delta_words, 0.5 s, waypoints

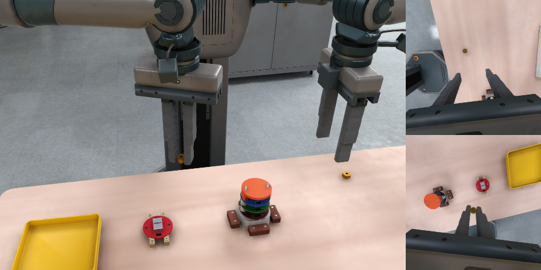R -37 403 551, 0 100 0, -97 0 24, 16. L 245 419 610, 0 100 1, 18 1 -98, 69. Camera 532, 0 55 84, 100 0 0

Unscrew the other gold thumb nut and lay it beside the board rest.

R left 91 down 33 away 25 cw 58 close 16 L left 123 down 2 near 69 tipaway 0
